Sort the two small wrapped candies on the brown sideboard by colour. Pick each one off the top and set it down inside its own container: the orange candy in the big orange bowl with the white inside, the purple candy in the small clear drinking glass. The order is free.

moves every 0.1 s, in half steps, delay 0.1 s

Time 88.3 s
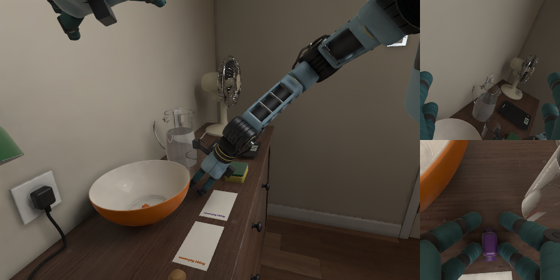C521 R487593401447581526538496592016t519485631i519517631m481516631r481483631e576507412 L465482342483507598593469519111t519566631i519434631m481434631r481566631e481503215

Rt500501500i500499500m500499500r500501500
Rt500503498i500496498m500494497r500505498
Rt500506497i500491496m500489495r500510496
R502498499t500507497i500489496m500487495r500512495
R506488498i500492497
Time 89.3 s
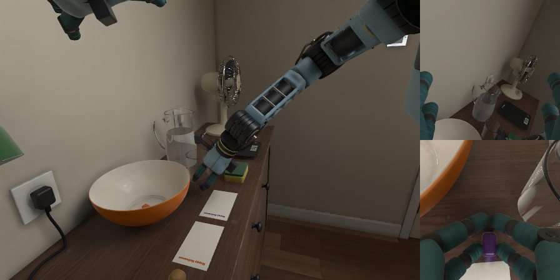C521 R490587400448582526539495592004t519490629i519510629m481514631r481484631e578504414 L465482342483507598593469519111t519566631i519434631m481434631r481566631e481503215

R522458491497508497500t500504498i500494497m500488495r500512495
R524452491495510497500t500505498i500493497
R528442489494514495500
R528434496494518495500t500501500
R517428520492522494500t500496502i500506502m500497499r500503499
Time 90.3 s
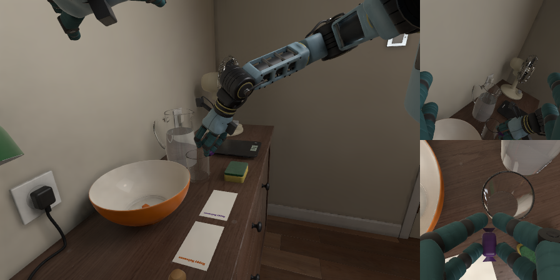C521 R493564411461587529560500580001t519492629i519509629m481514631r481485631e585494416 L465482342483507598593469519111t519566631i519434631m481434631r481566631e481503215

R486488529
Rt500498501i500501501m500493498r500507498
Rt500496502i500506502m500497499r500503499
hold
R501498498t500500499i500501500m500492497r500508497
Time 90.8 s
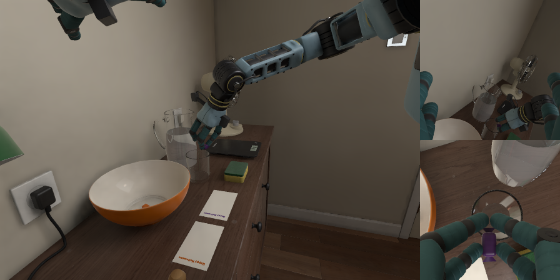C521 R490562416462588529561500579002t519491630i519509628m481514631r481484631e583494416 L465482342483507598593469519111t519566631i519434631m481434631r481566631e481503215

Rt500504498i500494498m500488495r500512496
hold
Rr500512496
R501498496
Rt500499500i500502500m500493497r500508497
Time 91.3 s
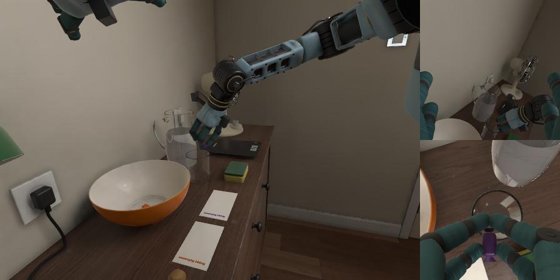C521 R490562416462588529561500579000t519493628i519507628m481513630r481485630e583494416 L465482342483507598593469519111t519566631i519434631m481434631r481566631e481503215

Rt500496502i500506502m500497499r500503499
hold
Rt500500501i500499500m500492497r500508497
Rt500504498i500493497m500488495r500512495
R499500502500502500500i500493497
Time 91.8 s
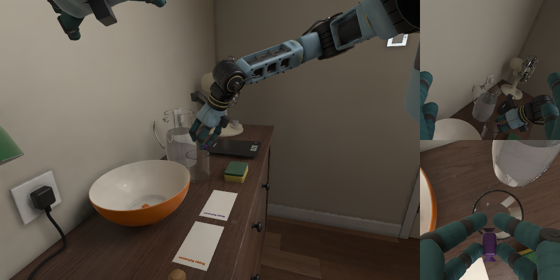C521 R490562416462588529561500579001t519491629i519509628m481514630r481485630e583494416 L465482342483507598593469519111t519566631i519434631m481434631r481566631e481503215

R493504511t500503498
R485510519i500498499r500511496
R476518530t500496501i500506502m500497499r500503499
R473524533t500496502i500506503
R474528533t500498501i500503501m500495498r500505498
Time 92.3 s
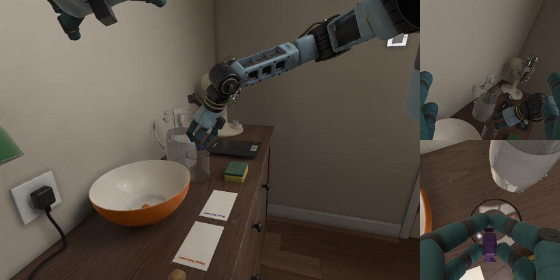C521 R487565420463588529562500579001t519491629i519508628m481514630r481485630e581495416 L465482342483507598593469519111t519566631i519434631m481434631r481566631e481503215

R477530528t500503499i500496498m500490496r500510496e472510496
R484532522t500505498i500493497m500488495r500512496
R488530514
R492528509i500497499
R497520503t500501500i500499500m500490496r500510496
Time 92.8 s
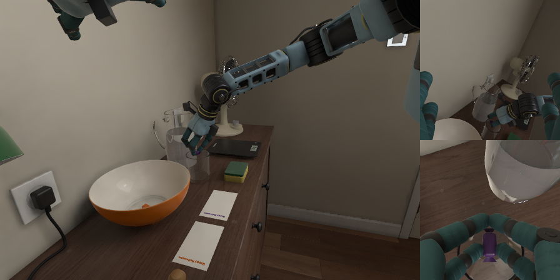C521 R482572426463588529562500579000t519493628i519506627m481514630r481485630e575498415 L465482342483507598593469519111t519566631i519434631m481434631r481566631e481503215

R498512501t500496501i500504501m500495498r500505498
Rt500491502i500509503m500502500r500499500
R502502499t500490503i500511504m500504501r500497501
Rt500493502i500508503m500504501
hold
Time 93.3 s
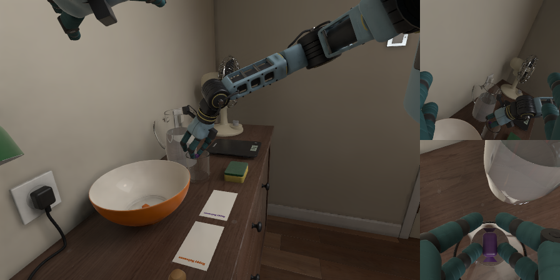C521 R482575426462588529562500579015t519484631i519515630m481516631r481483631e574499415 L465482342483507598593469519111t519566631i519434631m481434631r481566631e481503215

R501498498
hold
R501492498
R503484495
R506472494
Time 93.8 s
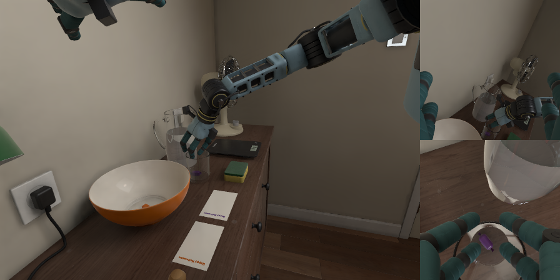C521 R482574426462588529562500579019t519482631i519517631m481518631r481482631e574499415 L465482342483507598593469519111t519566631i519434631m481434631r481566631e481503215

R508460493
R514450490
R520438483
R535430471t500490500i500511500m500510500r500490500
R556426456t500478500i500523500m500522500r500478500
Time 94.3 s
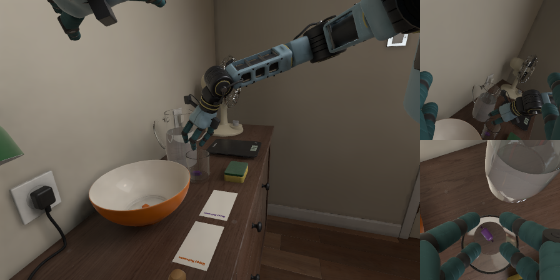C521 R484564424462588530562500579019t519482631i519518631m481518631r481482631e578496416 L465482342483507598593469519111t519566631i519434631m481434631r481566631e481503215

R572432442t500472500i500529500m500528500r500471500
R583444435
R578460439t500489499
R562476450
R541490464
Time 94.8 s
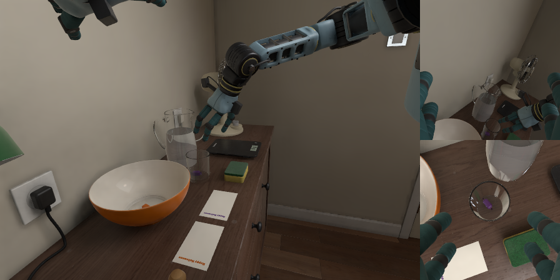C521 R500552412462587530562500579078t519453631i519547631m481546631r481453632e591488417 L465482341483507598593469519111t519566631i519434631m481434631r481566631e481503215

hold
R510500491
hold
hold
hold
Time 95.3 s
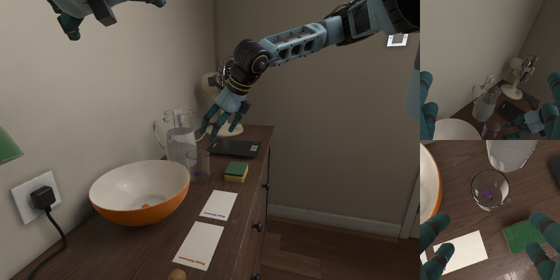C521 R503551409462588530562500579079t519452631i519548631m481547631r481452631e595486416 L465482342483507598593469519111t519566631i519434631m481434631r481566631e481503215

hold
hold
hold
hold
hold
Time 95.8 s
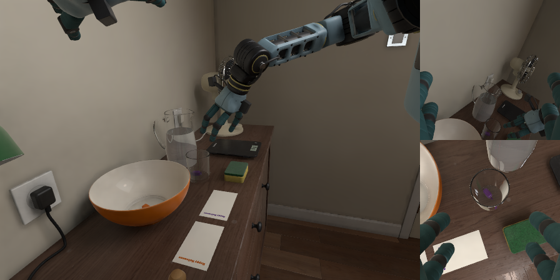C521 R503551409462588529562500579079t519452631i519548631m481547631r481452631e595486416 L465482342483507598593469519111t519566631i519434631m481434631r481566631e481503215

done
